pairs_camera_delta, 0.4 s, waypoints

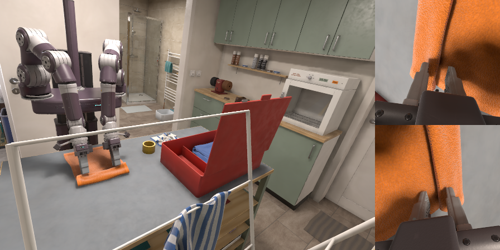R -472 210 874, 19 98 -3, 59 -14 -80, 29. L -359 191 958, 20 98 -3, -60 14 79, 29. Base. Camera 1462, 13 -92 -38

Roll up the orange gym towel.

R: position x=+2 y=-11 z=-6 rotation rx=+4.6 ry=-1.0 rz=+3.9 grip=+10 | L: position x=+2 y=-11 z=-5 rotation rx=+5.1 ry=-1.0 rz=+3.5 grip=+10 | base forward=+0 left=+0 turn_left=+0.0
